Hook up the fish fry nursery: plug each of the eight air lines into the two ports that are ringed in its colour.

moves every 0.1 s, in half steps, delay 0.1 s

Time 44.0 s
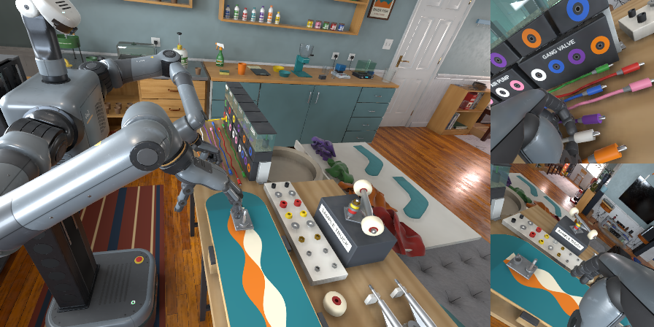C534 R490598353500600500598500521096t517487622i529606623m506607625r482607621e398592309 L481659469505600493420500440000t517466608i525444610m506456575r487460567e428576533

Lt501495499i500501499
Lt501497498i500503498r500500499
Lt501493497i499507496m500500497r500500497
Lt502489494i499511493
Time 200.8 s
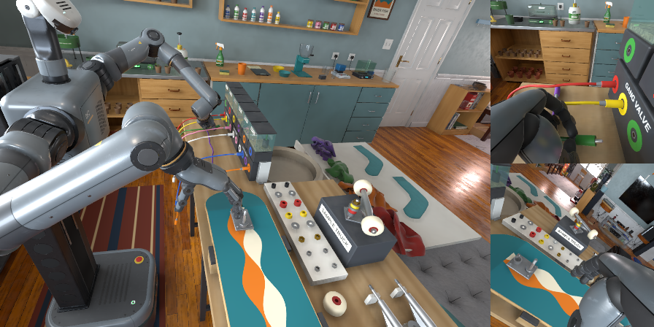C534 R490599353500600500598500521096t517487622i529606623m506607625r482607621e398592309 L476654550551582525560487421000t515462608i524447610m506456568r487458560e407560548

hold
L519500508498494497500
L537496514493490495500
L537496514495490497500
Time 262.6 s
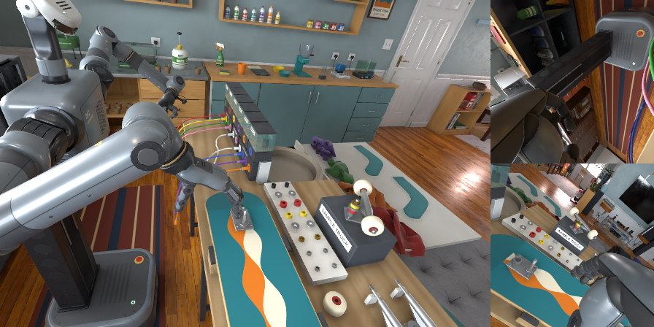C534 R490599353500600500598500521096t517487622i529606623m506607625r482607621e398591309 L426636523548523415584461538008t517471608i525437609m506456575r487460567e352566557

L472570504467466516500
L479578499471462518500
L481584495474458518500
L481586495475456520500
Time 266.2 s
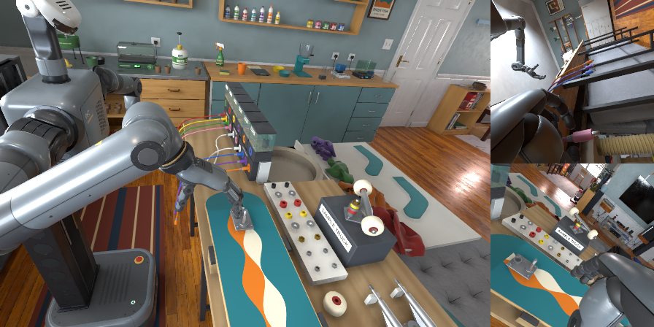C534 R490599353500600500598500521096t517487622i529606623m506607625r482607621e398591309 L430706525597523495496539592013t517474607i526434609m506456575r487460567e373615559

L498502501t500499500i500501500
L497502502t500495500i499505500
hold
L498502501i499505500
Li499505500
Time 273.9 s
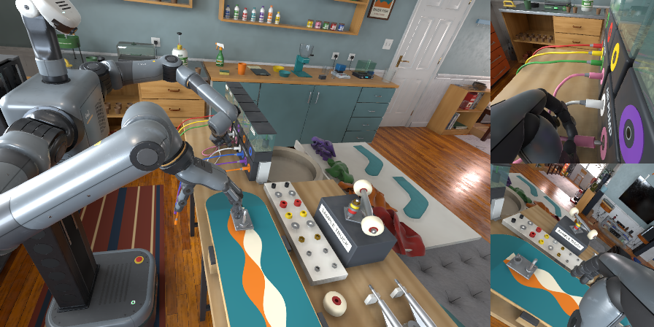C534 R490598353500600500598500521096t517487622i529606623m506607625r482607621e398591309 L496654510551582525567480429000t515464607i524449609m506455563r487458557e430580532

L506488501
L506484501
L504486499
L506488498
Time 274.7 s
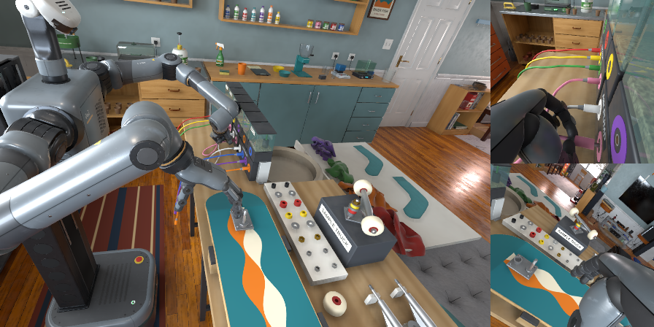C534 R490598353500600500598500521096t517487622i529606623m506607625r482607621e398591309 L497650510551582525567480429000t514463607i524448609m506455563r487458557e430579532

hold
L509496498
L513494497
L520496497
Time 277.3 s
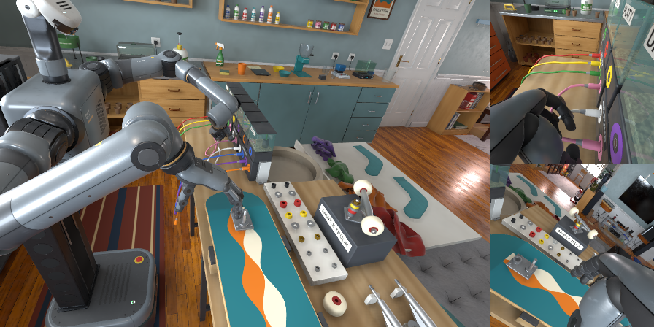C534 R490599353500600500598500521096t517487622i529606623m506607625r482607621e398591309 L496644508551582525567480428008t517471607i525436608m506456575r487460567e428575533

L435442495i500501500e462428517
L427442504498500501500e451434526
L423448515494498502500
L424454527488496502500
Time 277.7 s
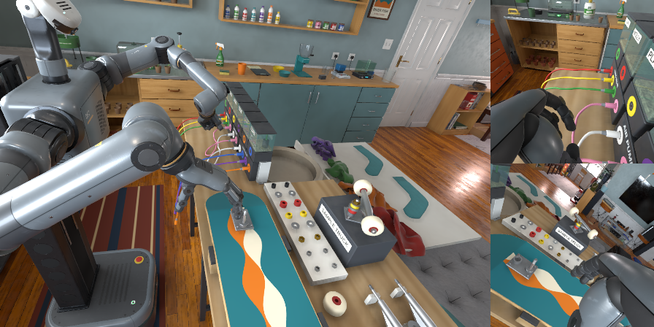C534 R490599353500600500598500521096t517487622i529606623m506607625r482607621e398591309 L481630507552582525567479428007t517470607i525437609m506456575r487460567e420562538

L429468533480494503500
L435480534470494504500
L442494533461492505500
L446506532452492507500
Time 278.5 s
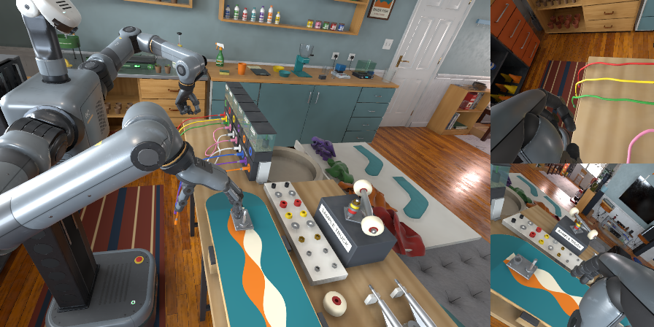C534 R490599353500600500598500521096t517487622i529606623m506607625r482607621e398591309 L455624519546588484575452455007t517470607i525437608m506456575r487460567e379562558

L450518527447492507500
L450520527447490507500
L453522527447490507500
L453520527448490505500
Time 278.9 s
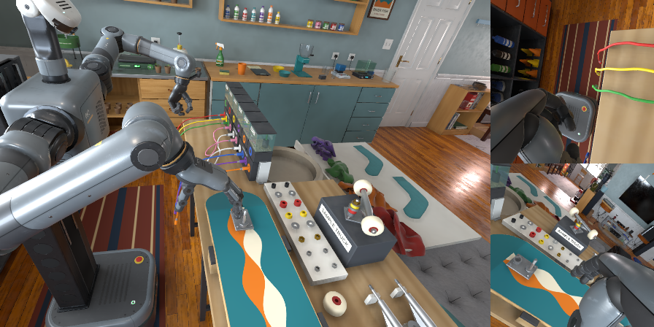C534 R490599353500600500598500521096t517487622i529606623m506607625r482607621e398591309 L444627523544577453581443482007t517470607i525437608m506456575r487460567e360565559

L451522526448490505500
L450522524447492507500
L452522523447492507500
L452524523448490505500
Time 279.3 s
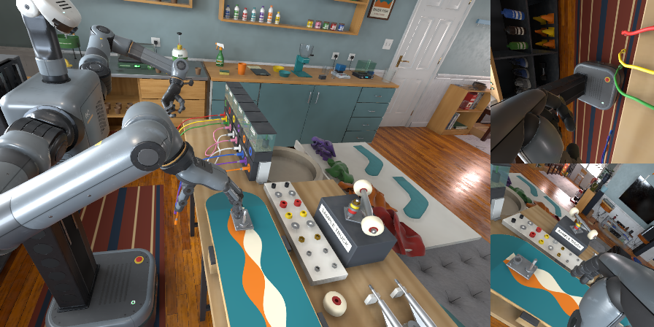C534 R490599353500600500598500521096t517487622i529606623m506607625r482607621e398591309 L434630528545555430583446511007t517470607i525437608m506456575r487460567e349565556

L455532520451486506500
L458538518452482507500
L463548511456476509500
L468560508462470510500
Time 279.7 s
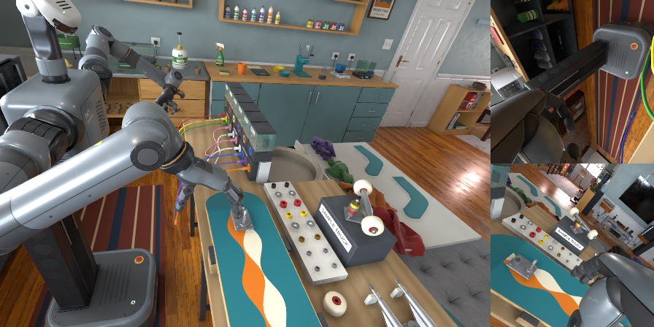C534 R490598353500600500598500521096t517487622i529606623m506607625r482607621e398591309 L424635533552528419583460539007t517470607i525437608m506456575r487460567e349566556

L475570504466464512500
L478578502470460514500
L480584498472458517500
L483584498472456517500
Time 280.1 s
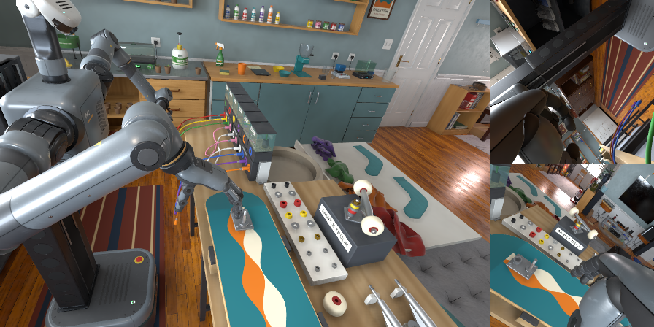C534 R490599353500600500598500521096t517487622i529606623m506607625r482607621e398591309 L419647534567514427574479564007t517470607i525437608m506456575r487460567e353570559

L483586498475456517500
L483586498475456517500e517546512
L483584498472454517500
L483584498472454517500
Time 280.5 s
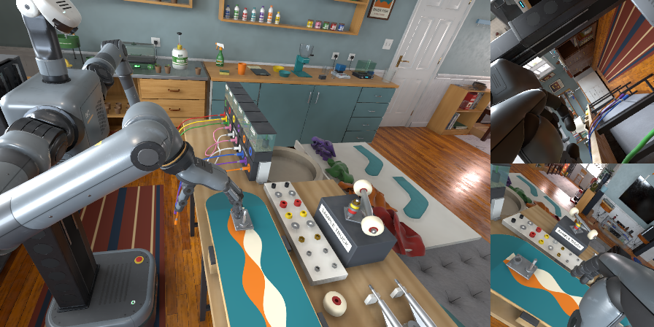C534 R490599353500600500598500521096t517487622i529606623m506607625r482607621e398591309 L416665535586512450550502587007t517470607i525437608m506456575r487460567e360579562

L486582498474456518500
L486580498474456518500
L488574497477460516500
L490562497482466512500
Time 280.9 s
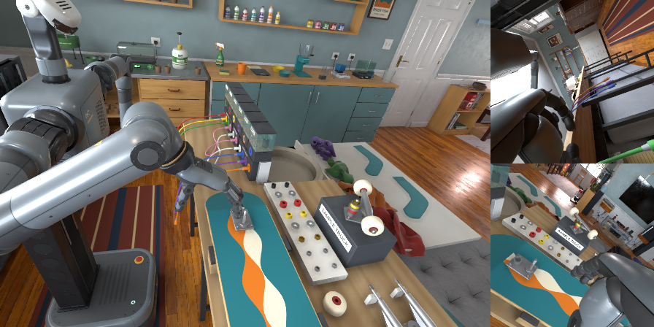C534 R490598353500600500598500521096t517487622i529606623m506607625r482607621e398591309 L413683536596516479517526595007t517470607i525437608m506456575r487460567e364595563

L494542499486476508500
L496526498492486506500
L500514500497494502500
L500506500
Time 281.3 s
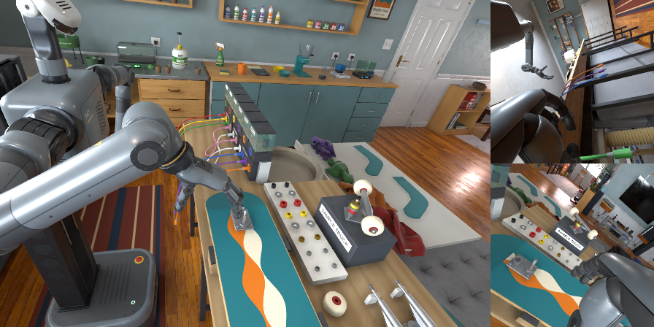C534 R490598353500600500598500521096t517487622i529606623m506607625r482607621e398591309 L411696536597523498492539592007t517470607i525437608m506456575r487460567e365604562

hold
hold
L520514502t500504500i500496500
L538528506502498499500
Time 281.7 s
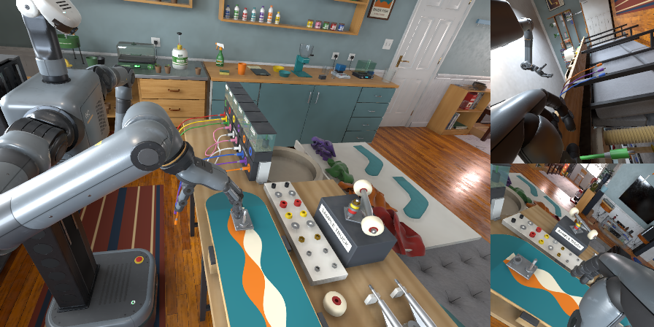C534 R490599353500600500598500521096t517487622i529606623m506607625r482607621e398591309 L411696536597523499492539592007t517470607i525437608m506456575r487460567e365605562

L543532506
L538530506
L535524505502498499500
L531522504
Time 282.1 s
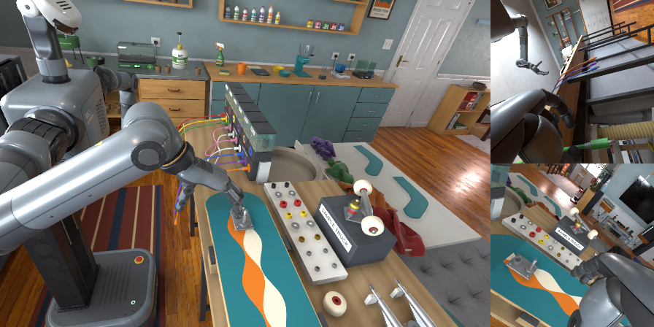C534 R490599353500600500598500521096t517487622i529606623m506607625r482607621e398591309 L420702537597523500491539592013t517474607i526433609m506456575r487460567e368610560

L527518502
L521512501500500500500
L516508500
L510506500
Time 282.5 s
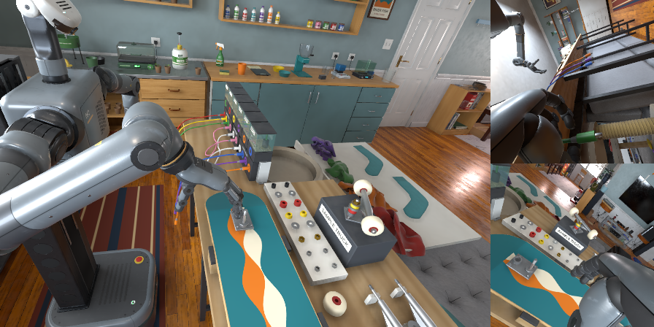C534 R490599353500600500598500521096t517487622i529606623m506607625r482607621e398591309 L425705538598522500491538592013t517474607i526433609m506456575r487460567e370614559

hold
hold
hold
hold
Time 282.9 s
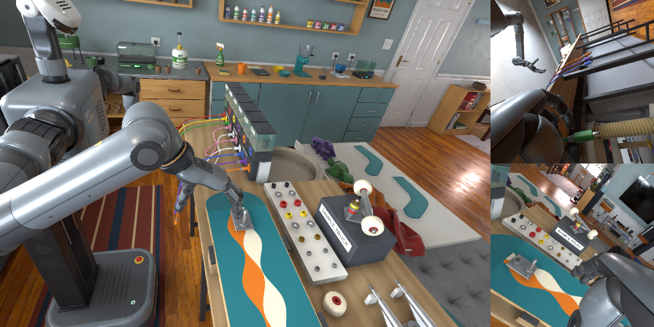C534 R490599353500600500598500521096t517487622i529606623m506607625r482607621e398591309 L426706538598522500491538592013t517474607i526433609m506456575r487460567e371615559

Lt500495500i500504500
hold
Li500504500
Li500504500
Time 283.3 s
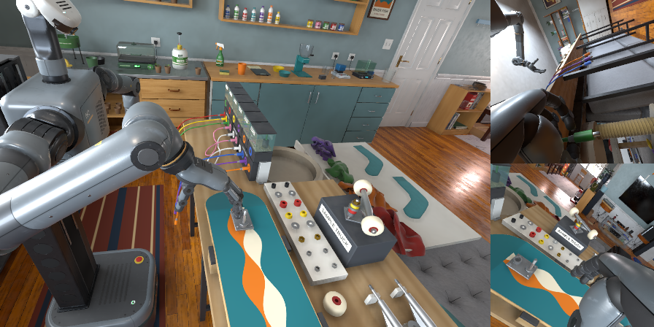C534 R490599353500600500598500521096t517487622i529606623m506607625r482607621e398591309 L426706538598522500491538592007t517470607i525437609m506456575r487460567e371615559

Li500504500
Lt500499500i500504500
Lt500498500i500504500
Lt500497500i500504500
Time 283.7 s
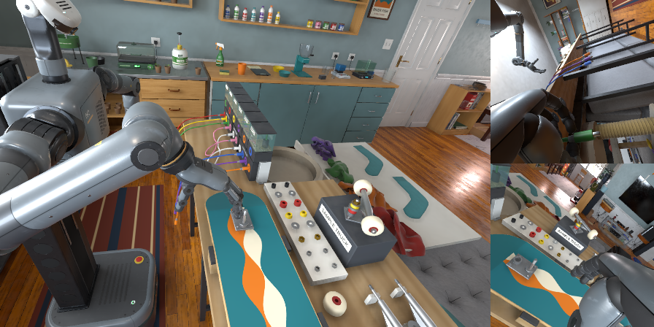C534 R490599353500600500598500521096t517487622i529606623m506607625r482607621e398591309 L426706538598522500491538592003t517468607i525441609m506456575r487460567e371615559

Lt500496500i500505500
Lt500496500i500505500
Lt500496500i500502500
Lt500499499i500502499
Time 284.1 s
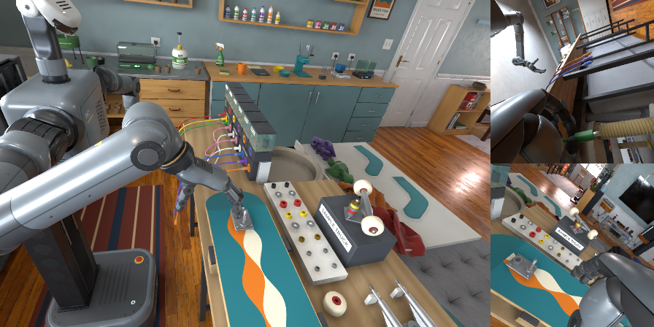C534 R490599353500600500598500521096t517487622i529606623m506607625r482607621e398591309 L426706538598522500491538592000t517466608i525445609m506456575r487460567e371615559

Lt501493497i499507496m500500497r500500497
Lt502489494i499511493
Lt502488494i499511493m500500497r500500497
Lm500500497r500500497
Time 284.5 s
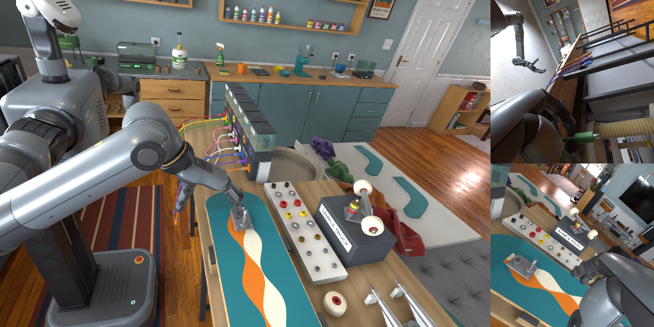C534 R490599353500600500598500521096t517487622i529606623m506607625r482607621e398591309 L426706538598522500491538592000t517464607i524447608m506456572r487460564e371615559

Lm500500497r500500497
Lm500500497r500500497
Lm500500497r500500497
hold
Lm500500497r500499497
L493486498
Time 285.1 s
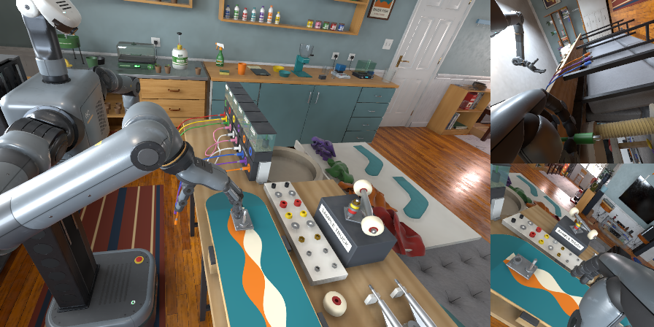C534 R490599353500600500598500521096t517487622i529606623m506607625r482607621e398591309 L426706538598522500491538592000t516464607i524447608m506456567r487460560e371615559

L483456495m500500497
L475432494503504498500m500499498r500499499
L472420494506512495500
L476418496512522493500
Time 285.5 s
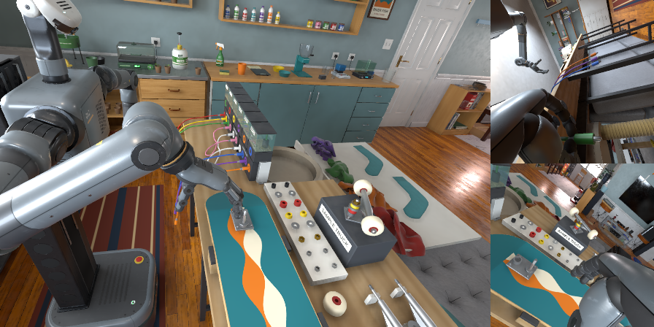C534 R490599353500600500598500521096t517487622i529606623m506607625r482607621e398591309 L423697537598522500492537592000t516464607i524447608m506455564r487458557e367606562

L484424500520532489500
L493430501523538487500
L498432504526542484500
L501436504528546483500
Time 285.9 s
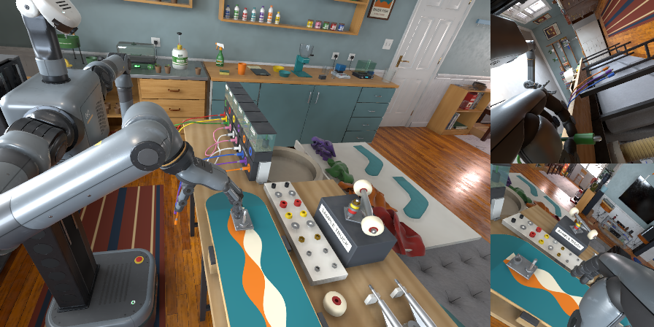C534 R490599353500600500598500521096t517487622i529606623m506607625r482607621e398591309 L419679536597516482514525596000t516464607i524447608m506455564r487458557e361589563

L504436505528548483500
L505436506529548485500
L505436506529546485500
L507436505528546483500
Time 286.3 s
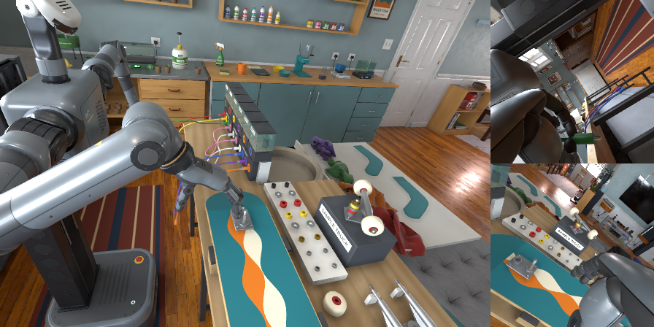C534 R490599353500600500598500521096t517487622i529606623m506607625r482607621e398591309 L420664535587512452548501588000t516464607i524447608m506455564r487458557e357577561

L508434504529546482500
L508434504530546484500
L509438505532544485500
L515444509536538487500
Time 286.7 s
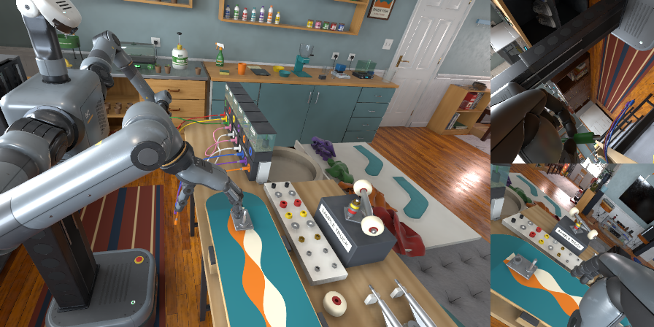C534 R490599353500600500598500521096t517487622i529606623m506607625r482607621e398591309 L420651535571514431571479568000t516464607i524447608m506455564r487458557e353569559

L518450514540532489500
L522456518543524489500
L527462522547518488500e477486487
L530466522551516487500
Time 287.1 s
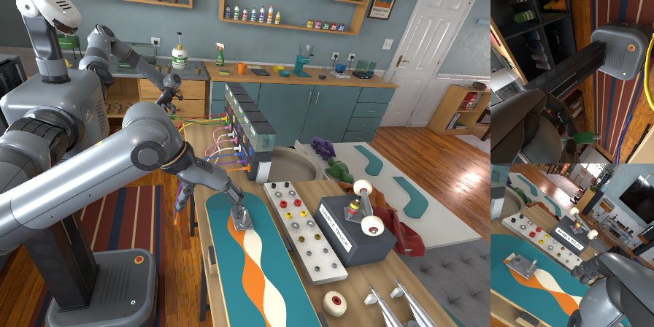C534 R490599353500600500598500521096t517487622i529606623m506607625r482607621e398591309 L423638538551533421582454534000t516464607i524447608m506455564r487458557e350564556

L531470524553514489500
L530472525553512489500
L531472524554510488500
L531472524554510488500
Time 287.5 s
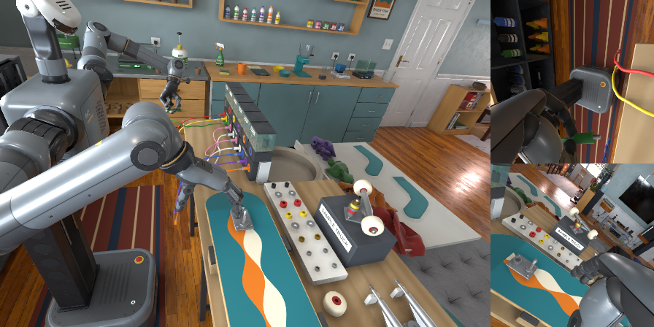C534 R490599353500600500598500521096t517487622i529606623m506607625r482607621e398591309 L430632543547558433579439503000t516464607i524447608m506455564r487458557e346561554

L531472524554512488500
L530472522554512488500
L531474524554510488500
L530476525553510489500
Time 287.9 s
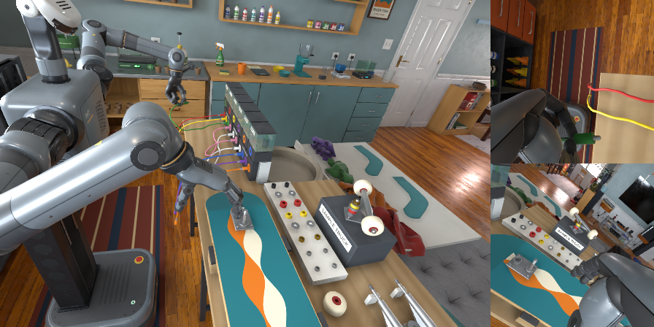C534 R490599353500600500598500521096t517487622i529606623m506607625r482607621e398591309 L437626549549576457572437470000t516464607i524447608m506455564r487458557e345560553

L529478523553512489500
L533480522550510489500
L537486524545508490500
L541498529537508491500
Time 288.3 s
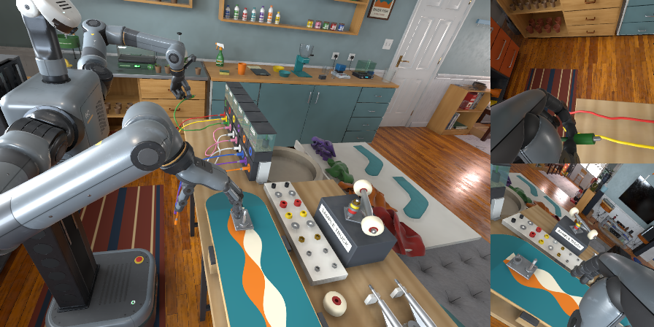C534 R490599353500600500598500521096t517487622i529606623m506607625r482607621e398591309 L444621555554583484563448442000t516464607i524447608m506455564r487458557e347559553

L549510533528506493500
L555522538518502496500
L559532540509500498500
L560540537
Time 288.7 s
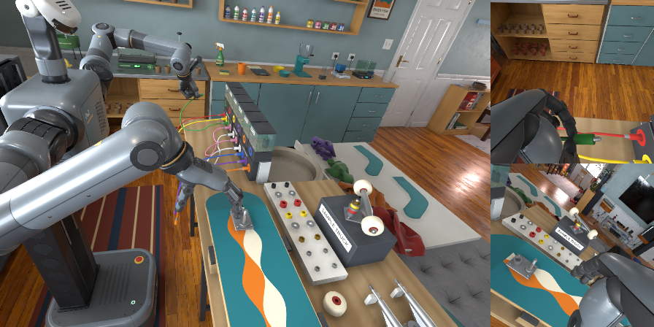C534 R490598353500600500598500521096t517487622i529606623m506607625r482607621e398591309 L455622563558582500557459429000t516464607i524448608m506455564r487458557e356563557

L556546532
L547546524
L535544515
L523536510499498498500
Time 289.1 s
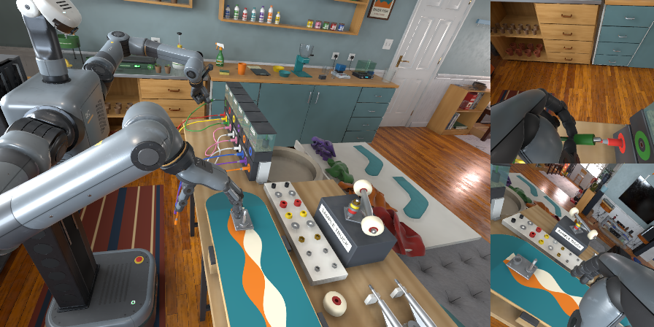C534 R490599353500600500598500521096t517487622i529606623m506607625r482607621e398591309 L467631570558582501557460429000t516463607i524448608m506455564r487458557e368570561

L514524504
L507514502
hold
hold
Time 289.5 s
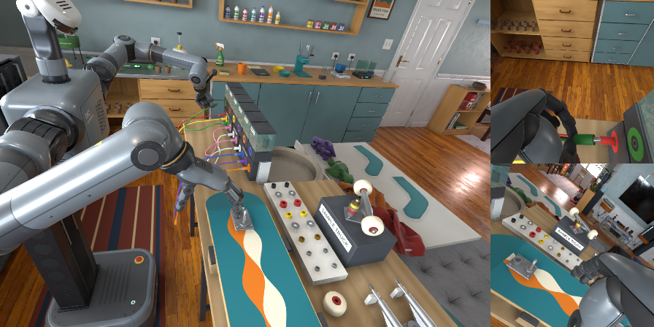C534 R490599353500600500598500521096t517487622i529606623m506607625r482607621e398591309 L471636571558581501558459429000t516463607i524448608m506455564r487458557e372573562

hold
L520502502497496500500
L539502505494492502500e543510499
L541502506494492502500
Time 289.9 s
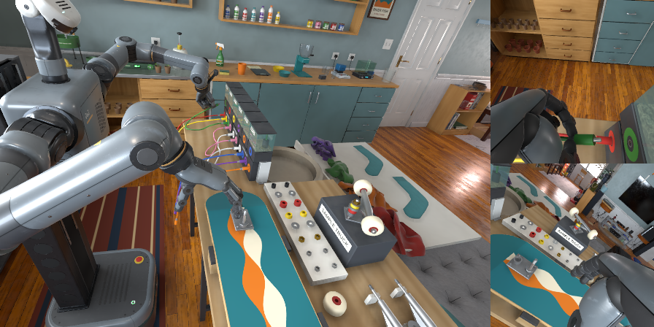C534 R490598353500600500598500521096t517487622i529606623m506607625r482607621e398591309 L473636572558581501559458431000t516463607i524448608m506455564r487458557e374573562

L529500505496494501500
L518502504499496498500
L511500504
L508502504
